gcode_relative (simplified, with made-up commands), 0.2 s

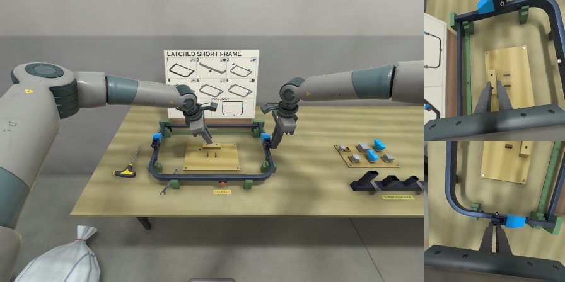R 658 -269 88, 0 0 -100, 100 0 0, 8. L 703 12 78, 17 -31 -94, -99 -7 -16, 16. Base. Head 0 45. Camera 138 -1 638, 70 0 -71, 0 -100 0

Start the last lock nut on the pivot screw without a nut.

T1 G91 G1 X0.0 Y0.0 Z0.0 A0.0 B0.0 C0.0 S0.2
T2 G91 G1 X1.0 Y20.6 Z-8.6 A7.9 B4.4 C-2.5 S15.9
